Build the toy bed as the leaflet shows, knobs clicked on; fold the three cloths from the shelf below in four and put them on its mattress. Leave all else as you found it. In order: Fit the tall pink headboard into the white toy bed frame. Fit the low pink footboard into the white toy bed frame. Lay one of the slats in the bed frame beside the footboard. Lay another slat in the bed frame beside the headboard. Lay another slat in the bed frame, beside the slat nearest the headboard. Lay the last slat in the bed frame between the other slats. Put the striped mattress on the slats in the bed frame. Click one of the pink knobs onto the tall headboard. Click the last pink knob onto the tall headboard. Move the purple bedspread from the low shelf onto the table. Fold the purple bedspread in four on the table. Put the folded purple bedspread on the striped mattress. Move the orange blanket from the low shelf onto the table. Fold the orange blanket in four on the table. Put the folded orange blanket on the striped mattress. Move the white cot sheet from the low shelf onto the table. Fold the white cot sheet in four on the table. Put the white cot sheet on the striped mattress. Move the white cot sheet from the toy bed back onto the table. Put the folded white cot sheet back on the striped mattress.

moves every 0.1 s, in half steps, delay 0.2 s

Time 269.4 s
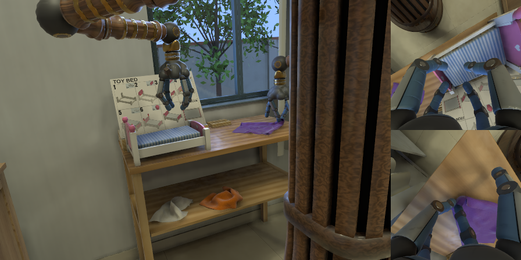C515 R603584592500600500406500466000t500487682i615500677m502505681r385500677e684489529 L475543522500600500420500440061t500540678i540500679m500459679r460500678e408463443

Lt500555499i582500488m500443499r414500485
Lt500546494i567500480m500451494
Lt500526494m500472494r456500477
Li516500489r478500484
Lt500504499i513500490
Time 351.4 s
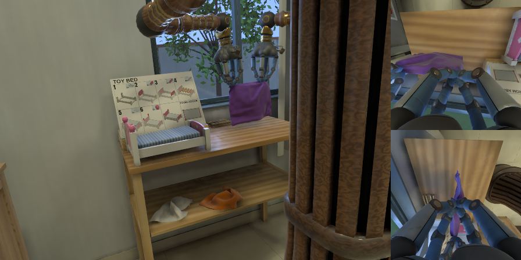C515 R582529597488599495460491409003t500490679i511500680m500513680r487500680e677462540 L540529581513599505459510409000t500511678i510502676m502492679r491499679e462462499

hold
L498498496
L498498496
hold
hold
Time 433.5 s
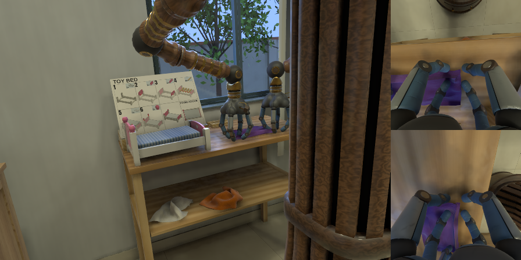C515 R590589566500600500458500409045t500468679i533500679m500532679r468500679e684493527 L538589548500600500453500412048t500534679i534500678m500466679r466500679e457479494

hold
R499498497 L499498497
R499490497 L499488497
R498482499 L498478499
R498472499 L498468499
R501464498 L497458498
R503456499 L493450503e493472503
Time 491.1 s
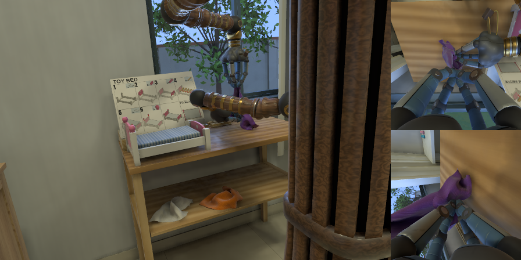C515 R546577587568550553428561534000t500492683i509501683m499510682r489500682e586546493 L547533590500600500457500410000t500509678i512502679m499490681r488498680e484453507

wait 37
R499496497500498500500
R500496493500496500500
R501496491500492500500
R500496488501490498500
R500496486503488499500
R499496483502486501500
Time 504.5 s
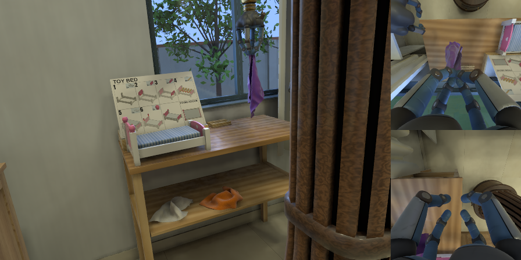C515 R626557566500600500457500410041t500469679i531500679m500531679r469500679e707498501 L565495587500600500457500410000t500509678i512502679m499490681r488498680e497433508

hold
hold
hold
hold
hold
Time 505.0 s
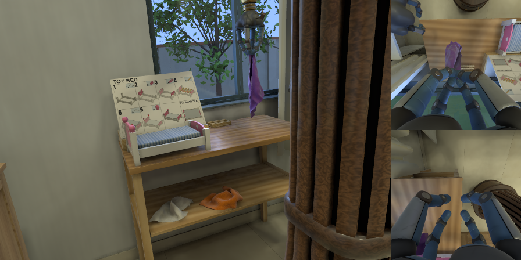C515 R626557566500600500457500410041t500469679i531500679m500531679r469500679e707498501 L565495587500600500457500410000t500509678i512502679m499490681r488498680e497433508

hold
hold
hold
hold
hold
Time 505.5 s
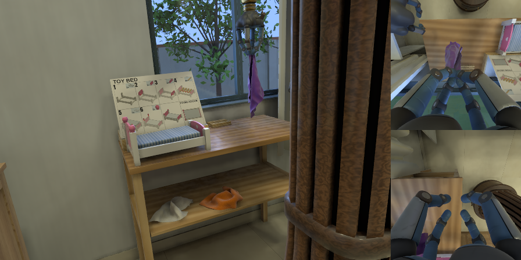C515 R626557566500600500457500410041t500469679i531500679m500531679r469500679e707498501 L565495587500600500457500410000t500509678i512502679m499490681r488498680e497433508

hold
L501504503
L504510509
L507518514
L509522520
L513530527
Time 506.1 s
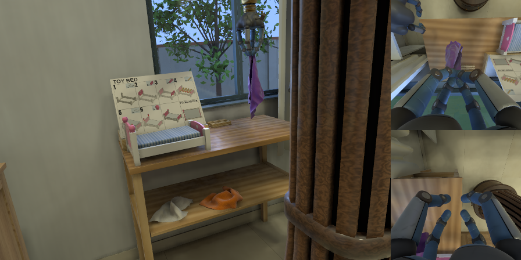C515 R626557566500600500457500410041t500469679i531500679m500531679r469500679e707498501 L566496588500600500457500410000t500509678i512502679m499490681r488498680e499434508

L516536531
L517538532
L514538530
L508540521
L499540509
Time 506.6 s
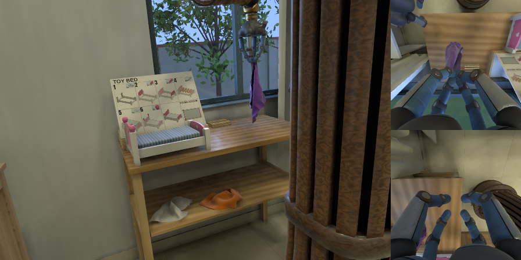C515 R626557566500600500457500410041t500469679i531500679m500531679r469500679e707497501 L570505597500600499457499410000t500509678i512502679m499490681r488498680e512441510

L488542492e495520504
L479540482e465518503
L474540474e451520502
L473540468e450522501
L470538464e447516497
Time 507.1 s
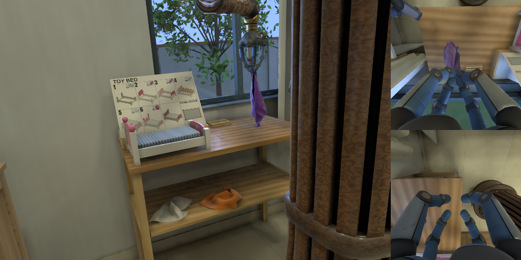C515 R626557566500600500457500410041t500469679i531500679m500531679r469500679e707497501 L569517599499600500457500410000t500509678i512502679m499490681r488498680e512446510

L470532464e448514495
L469532463
L469532463
L466532464
L468532465
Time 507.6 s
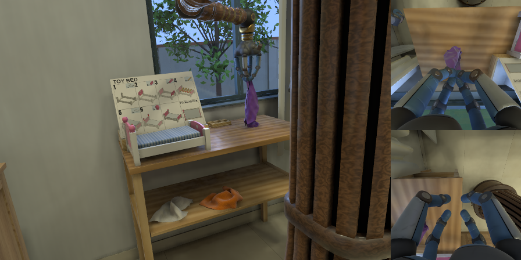C515 R626557566500600500457500410041t500469679i531500679m500531679r469500679e707498502 L561528590499600501457500410000t500509678i512502679m499490681r488498680e494450509

L469534463
L469534463
L467532462e463514491
Re498494503 L467534462e464512489
L469532463
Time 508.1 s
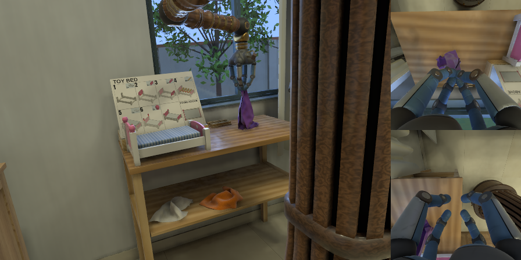C515 R626557566500600500457500410041t500469679i531500679m500531679r469500679e707498502 L553537581499600501457500410000t500509678i512502679m499490681r488498680e480455506

L469532463
L466536464
L468534465498500499500
L469532463e468518484
L469532463e471510486
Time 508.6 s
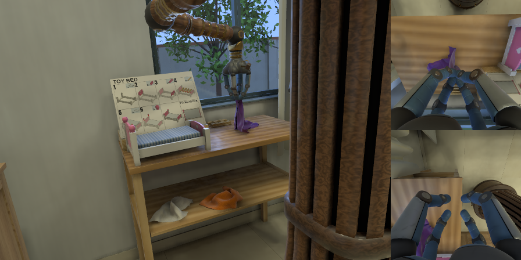C515 R626557566500600500457500410041t500469679i531500679m500531679r469500679e707497501 L544547572500600500457500409000t500509678i512502679m499490681r488498680e468459502

L469532463e469516482
L468534465e470520483
L468532465
L469534463
L469532463
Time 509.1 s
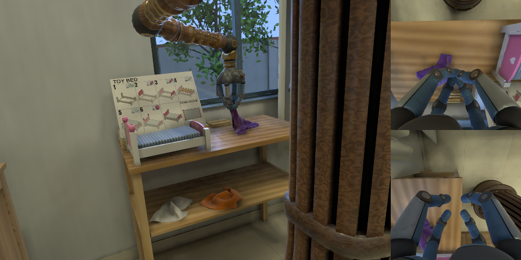C515 R626557566500600500457500410041t500469679i531500679m500531679r469500679e707497501 L536556563500600500457500410000t500509678i512502679m499490681r488498680e458462497

L467534462
L469534463
L468532465e476512482
L472528470
L478522474
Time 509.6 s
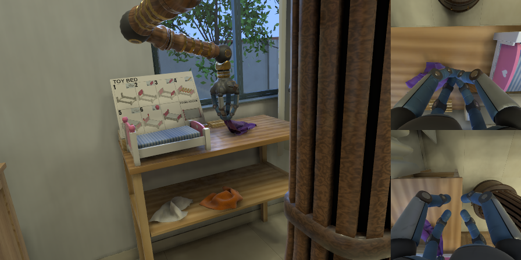C515 R626557566500600500457500410041t500469679i531500679m500531679r469500679e707497501 L527567553500600500457500410000t500509678i512502679m499490681r488498680e448468490

L482516479
L486512484
hold
hold
L499498497
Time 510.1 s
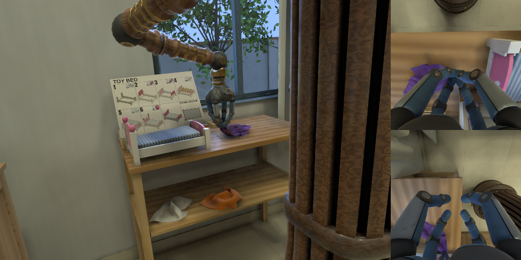C515 R626557566500600500457500410041t500469679i531500679m500531679r469500679e707497501 L521573547500600500457500410000t500509678i512502679m499490681r488498680e443470486

hold
R498498496t500501500i498500500m500499500r502500500
R488500497t500503499i495500498m500496498r505500498
R476502497t500501500i499500500m500499500r502500500 L498498499501500498500
R463504498t500502499i496500498m500496498r504500498 L497498498503500495500
R453506499t500499501i501500501m500501501r499500501 L498500496503500492500
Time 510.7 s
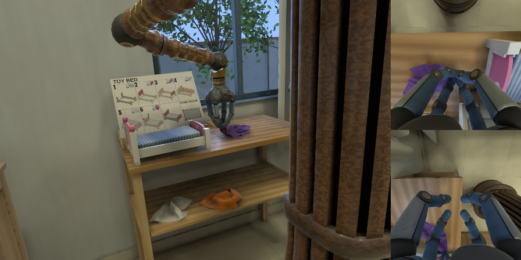C515 R625557566500600500457500410039t500471678i529500678m500529678r471500678e707498502 L521573547500600500457500410000t500509678i512502679m499490681r488498680e443470486

R440508497 L498500496503500492500
R430510498i502500501 L499498497503500492500
R427512499 L498498496503500492500
R427512499 L498498496504500490500
R427510499 L497498498504500490500
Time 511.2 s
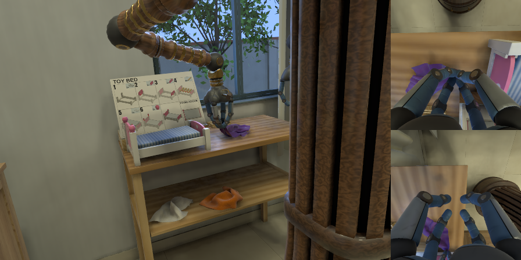C515 R611560566500600500457500410039t500470679i528500679m500529679r471500679e699500510 L521573547506600502458504410000t500509678i512502679m499490681r488498680e439472483

R426510498 L497498498504500490500
R426512498 L499498497504500490500
R427512499 L498498496504500490500e490506489
R428512497 L498498496504500490500
R428514497 L498498496504500490500
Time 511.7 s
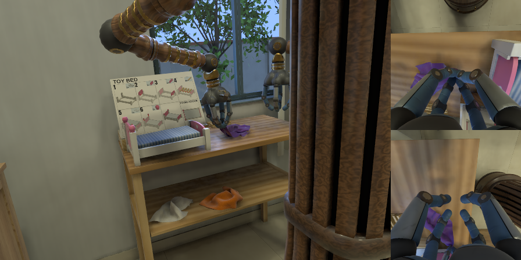C515 R593563566500600500457500410039t500470679i529500679m500529679r471500679e684504521 L521573547513599505458510410000t500509678i512502679m499490681r488498680e435475478

R429516495 L498500496504500490500
R431520494 L497500498503500492500
R432524492e444508524 L498498499503500492500
R437528491 L499498497504500490500
R447528490 L498500496503500492500
